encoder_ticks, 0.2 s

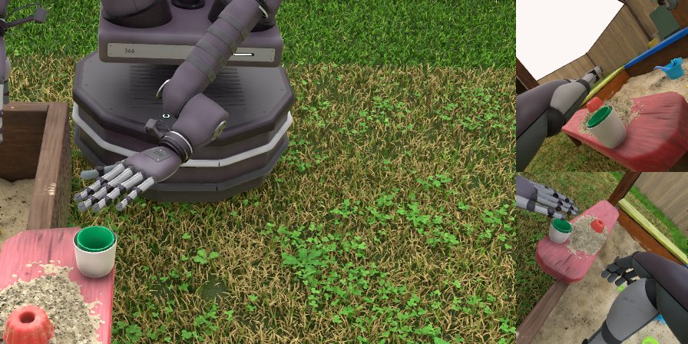R joints 4 19 -12 113 -21 7 -1, 592 -387 469, 0 0 -100, 100 0 0, 114, tips 15 -24 137, 21 109 141, 4 109 141, -13 110 136, -28 111 118. L joints -11 71 15 82 -22 -28 -19, 753 -171 360, 40 -41 -82, -61 55 -57, 29, tips 61 -118 83, 26 -157 114, 4 -167 121, -18 -161 111, -41 -136 96. Torso joints 55. Camera 1827 -153 1204, -81 17 -56, 14 99 10
2097,2269,1910,3338,1804,2131,2039,114,15,-24,137,21,109,141,4,109,141,-13,110,136,-28,111,118,1928,2853,2217,2978,1798,1735,1834,29,61,-118,83,26,-157,114,4,-167,121,-18,-161,111,-41,-136,96,55

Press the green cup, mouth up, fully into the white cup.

2097,2269,1910,3338,1804,2130,2039,114,15,-24,137,21,109,141,4,109,141,-13,110,136,-28,111,118,1947,2761,2215,3111,1816,1698,1823,28,62,-119,83,26,-155,114,4,-171,116,-18,-161,111,-41,-136,96,55
